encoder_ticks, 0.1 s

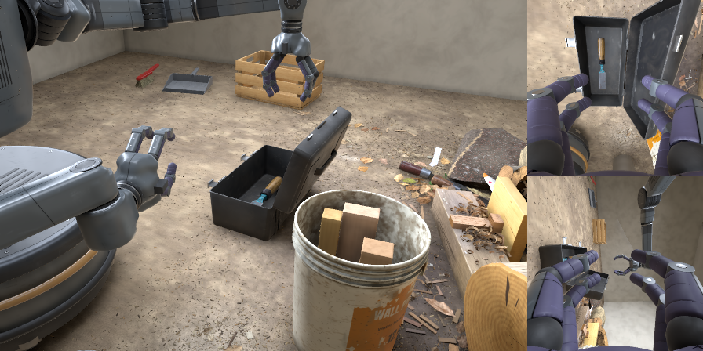R joints 30 50 -52 123 136 -43 -79, 422 121 397, -18 98 0, 0 0 100, 52, tips 22 -36 176, 22 35 176, -22 35 176, -22 -36 176. L joints 47 80 -35 71 -100 97 -22, 570 643 396, 4 0 -100, 99 -14 4, 85, tips 22 52 176, 22 -52 175, -22 -52 176, -22 51 175. Torso joints 20. Camera 871 -639 814, -24 85 -47, 95 30 4
2392,2615,1458,3451,3593,1564,1154,52,22,-36,176,22,35,176,-22,35,176,-22,-36,176,2587,2962,1646,2851,910,3153,1802,85,22,52,176,22,-52,175,-22,-52,176,-22,51,175,20

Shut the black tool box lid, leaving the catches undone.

2392,2615,1459,3451,3594,1564,1153,52,22,-36,176,22,35,176,-22,35,176,-22,-36,176,2704,2847,1602,2766,808,3200,1800,86,22,52,176,22,-53,175,-22,-52,176,-22,52,175,20
